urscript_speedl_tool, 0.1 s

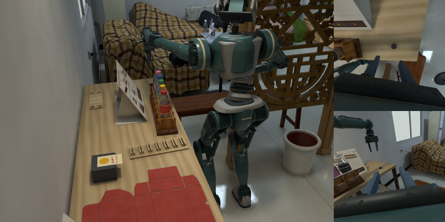R 282 809 2062, -84 0 54, 54 -1 84, 54. L -159 771 2176, 2 99 -10, 7 10 99, 52. Base. Camera 971, -2 48 88, 100 4 0

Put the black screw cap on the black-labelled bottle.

speedl(in_tool([0.000, 0.000, 0.000, 0.00, 0.00, 0.00]), a=5) # right
rq_move(129) # right
speedl(in_tool([0.005, 0.016, 0.137, -0.14, -0.02, -1.50]), a=5) # left
rq_move(134) # left
set_base([0.000, 0.000, 0.00])
